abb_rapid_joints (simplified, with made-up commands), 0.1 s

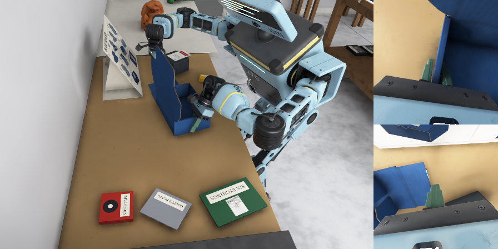R joints 116 73 -77 112 93 -94 45, 463 -381 58, 0 6 -100, -11 -99 -6, 0. L joints 117 23 -90 117 55 -94 83, 506 53 26, 48 2 -88, -13 -99 -10, 17. Torso joints 307. Base. Camera 992 829 841, -39 -65 -66, -87 49 3
T_ROB_R: MoveAbsJ [116.0,72.8,-77.0,111.7,92.8,-93.8,45.3], v10, fine, tool0;
T_ROB_R: g_MoveTo 0.0;
T_ROB_L: MoveAbsJ [117.1,23.4,-89.5,117.0,55.1,-93.7,83.4], v10, fine, tool0;
T_ROB_L: g_MoveTo 16.6;
Set_torso [307.5];
Set_base [0.0,0.0,0.0];

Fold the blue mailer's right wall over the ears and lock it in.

T_ROB_R: MoveAbsJ [117.5,71.6,-81.3,112.0,90.5,-92.7,47.3], v200, fine, tool0;
T_ROB_R: g_MoveTo 1.1;
T_ROB_L: MoveAbsJ [116.6,22.8,-91.0,116.8,52.6,-93.8,84.7], v60, fine, tool0;
T_ROB_L: g_MoveTo 16.2;
Set_torso [305.8];
